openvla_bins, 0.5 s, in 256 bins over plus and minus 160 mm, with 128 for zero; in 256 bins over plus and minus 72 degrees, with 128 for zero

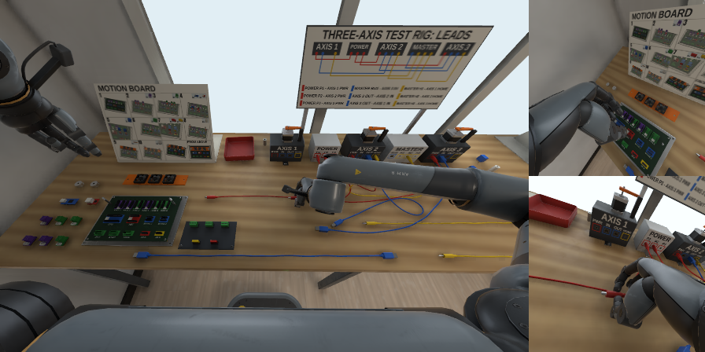R 114 81 621, -26 58 77, 34 -70 63, 0, tips 16 36 107, 25 56 108, 6 45 63, -14 42 57. L -398 -62 402, 25 62 75, 88 18 -44, 20, tips 16 -28 124, 25 -65 124, 6 -65 124, -13 -41 66. Base. Camera 559, 0 -62 -78

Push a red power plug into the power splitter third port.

164 97 113 119 150 166 1 128 129 127 128 127 128 128 128 128 128 128 128 128 128 128 128 128 128 52 128 128 128 128 128 128 128 128 128 128 128 128 128 128 128
